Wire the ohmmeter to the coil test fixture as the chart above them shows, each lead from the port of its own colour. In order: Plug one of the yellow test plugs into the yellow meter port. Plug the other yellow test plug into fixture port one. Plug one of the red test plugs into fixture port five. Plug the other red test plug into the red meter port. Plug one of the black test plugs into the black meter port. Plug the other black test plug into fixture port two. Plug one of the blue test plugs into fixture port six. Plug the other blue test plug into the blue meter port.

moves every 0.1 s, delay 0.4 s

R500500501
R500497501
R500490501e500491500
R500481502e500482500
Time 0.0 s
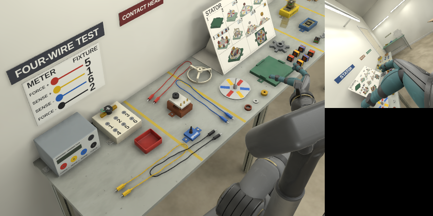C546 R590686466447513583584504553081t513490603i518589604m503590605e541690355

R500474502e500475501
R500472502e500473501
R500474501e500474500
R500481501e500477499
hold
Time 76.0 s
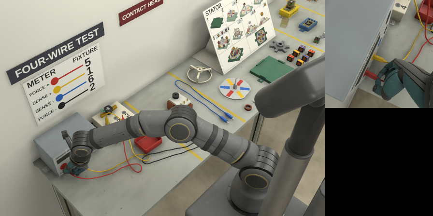C546 R415772432426565483555574539000t513534589i515547591m505538553e510698424

hold
hold
R500500501500500500500
hold
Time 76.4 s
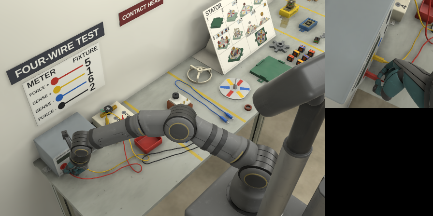C546 R415772432426565483556574539000t513533590i516546591m505538553e510697424

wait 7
Rt503512493i503487492
Rt502506496i501493495m500500502
Rt502498500i500503499m500499506
Rt501493501i499508500
Rt501492501i499509500m500500507
R501500501i499508501
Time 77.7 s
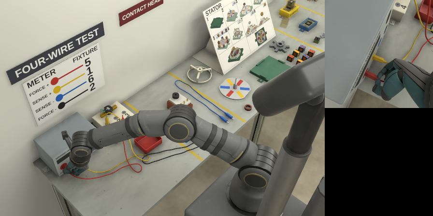C546 R415772432426565483556573539000t513532590i516545591m505538553e510697424

Rt500497501i499506501m500500503
hold
Rt500501500m500500501
hold
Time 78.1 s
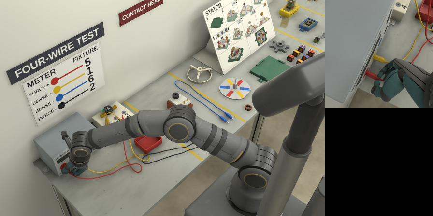C546 R415772432426565483556573539004t515527590i515551591m505536559e510697423

R504498502i500501500
R509491502
R518481504i499500500
R535466508500498500500i500499500
R551454512502493498500
R561448516506479493500
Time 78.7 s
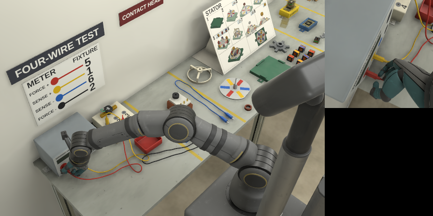C546 R415772432426565483556573539009t515525591i514556592m505537562e510697424

R563449518510466488500i500499500
R559454519512456485500
R555460518512452483500i500499500
R551465517511450482500
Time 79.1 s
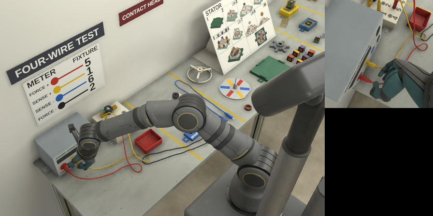C546 R424763434426565482555573541008t515525591i514555592m505537562e518685425

R548470517509450481500
R546474516507450481500
R544478516505450480500e517494504
R543482515503450480500
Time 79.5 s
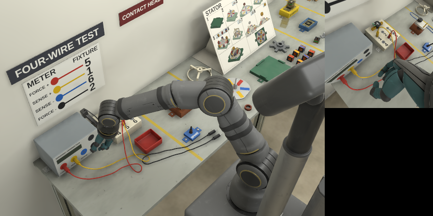C546 R445748439449578464540559570008t515525591i515555592m505537562e534671426

R541486515501449479500
R540489514499449479500
R540493513497450479500
R540496513495450479500
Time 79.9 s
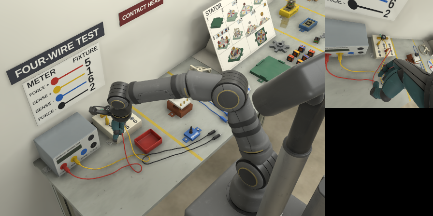C546 R462739444491588454504546589008t515525590i515554592m505537562e542667426

R540500512492451479500
R539503512490451479500
R539505512488451479500
R539508511486451480500
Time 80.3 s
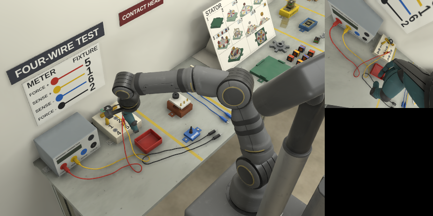C546 R477735449538585463465550579008t515525590i515554592m505537562e546666427

R539510511484452480500e508500508
R539513511482453481500e508500508
R540515511480453481500e509501508
R540518511478454482500
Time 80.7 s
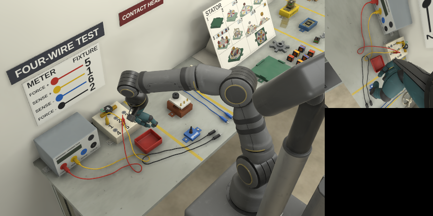C546 R493735454574567491441570540008t515525590i515554592m505537562e548666429

R540519511476454483500
R539521511474455484500
R539523511473456485500
R539525511471457486500
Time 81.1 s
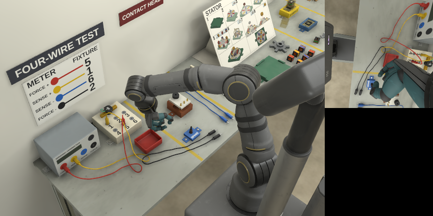C546 R507739459583550524450586492008t515525590i515554592m505537562e551666431

R539527512469458487500
R538528513467459488500e512508520
R537530513465460489500
R536532513464461491500
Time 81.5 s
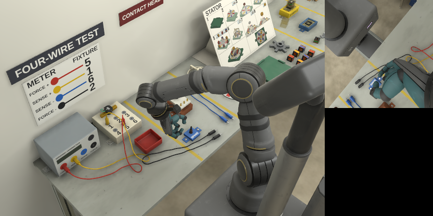C546 R520746463572547551482584448008t515525590i515554592m505537562e554667434

R534533513464463493500
R530534512465466494500
R525532511468470496500
R518528509473477497500
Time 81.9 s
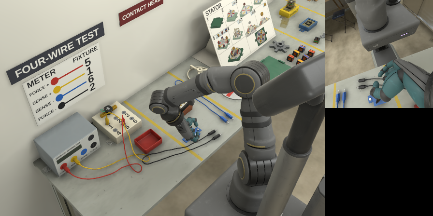C546 R530755468555558560519562424008t515525590i515554592m505537562e557669439

R512522506480483498500
R506514504488490499500
R502508502494494500500
hold
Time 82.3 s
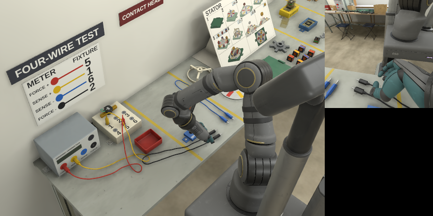C546 R540767471537578551555526421008t515525590i515554592m505537562e561674448

R500501501499499500500
hold
hold
hold
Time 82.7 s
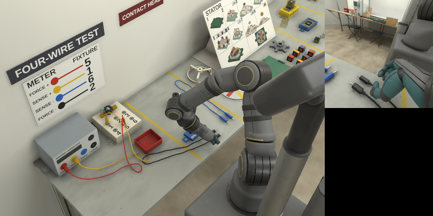C546 R543773473531586541567511427008t515525590i515554592m505537562e563678453

R503505502498501503500
R505510505496502505500
R508517508495502506500
R508519509495502505500
R506517508
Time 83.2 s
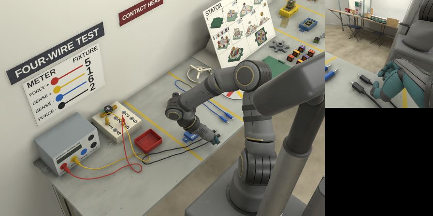C546 R543774473531586541568510427008t515525590i515554592m505537562e562679453

R504511505
R501506503
hold
Rt500499500
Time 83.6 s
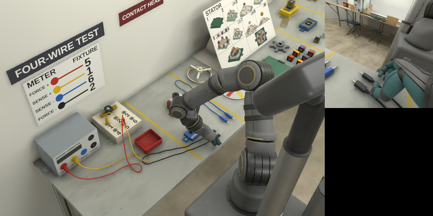C546 R545779475527589536566510425008t515525590i515554592m505537562e565681455

hold
Rt500504500i500496500
hold
Ri501496501
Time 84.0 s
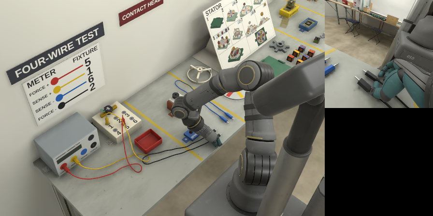C546 R546781476526590535565510425007t515525590i515554591m505537562e566683457

Rt500502500i500496501
Rt500502500i500496501
Rt500502500i500496500
Rt500503500i501495500
